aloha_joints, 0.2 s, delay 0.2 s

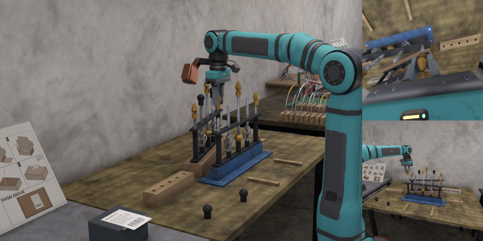R joints 11 -6 95 0 91 -21, 582 -102 1070, 1 0 -100, -17 98 0, 25. Base. Camera -493 1232 1410, 67 -70 -23, -73 -68 -3
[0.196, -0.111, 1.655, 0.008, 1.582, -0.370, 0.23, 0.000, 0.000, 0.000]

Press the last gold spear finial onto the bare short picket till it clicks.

[0.198, -0.116, 1.671, 0.011, 1.564, -0.372, 0.00, 0.000, 0.000, 0.000]
